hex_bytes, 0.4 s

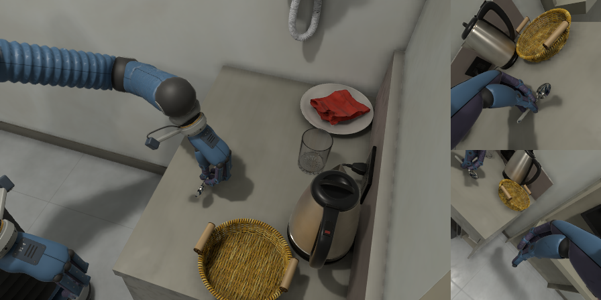R -302 711 289, -5 100 1, 98 5 -20, 20, tips 15 24 144, 23 59 142, 6 59 142, -11 60 137. L -51 804 581, -10 99 5, -87 -11 48, 2, tips 15 -32 144, 23 -49 142, 6 -50 141, -11 -45 138. Camera 1613, 0 77 64, 100 1 0

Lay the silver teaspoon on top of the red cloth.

800800800800800800D298008008008008008008008008008008008007F18087C6800800800FFF800800800800800800800800800800800800
